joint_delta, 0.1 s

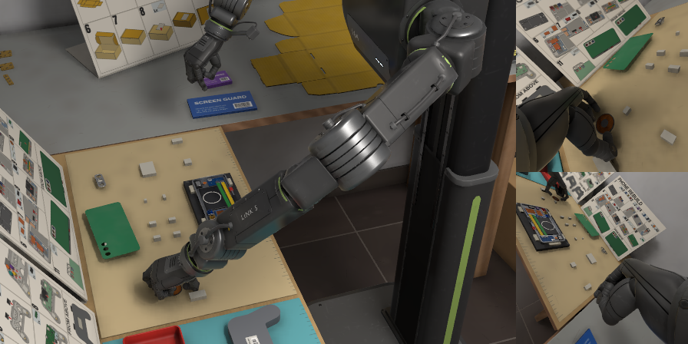R joints -6 80 -18 135 45 -49 36, 390 -268 127, 0 0 -100, 93 37 0, 0, tips 18 37 68, 15 40 104, 6 36 63, -9 34 55, -19 33 50. L joints 86 37 -137 77 56 -3 64, 581 201 1, -5 -19 -98, -94 35 -2, 24, tips 13 -14 90, 13 -64 92, 6 -37 62, -8 -34 55, -18 -33 50. Torso joints 818. Base. Camera 749 1248 1084, -24 -75 -61, -95 31 0

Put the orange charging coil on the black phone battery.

R500499500500500500500500t500500500i500500500m500499500r500500500l500500500 L490497506492498500499499t500500500i500500500m500500500r500500500l500500500 B500500500
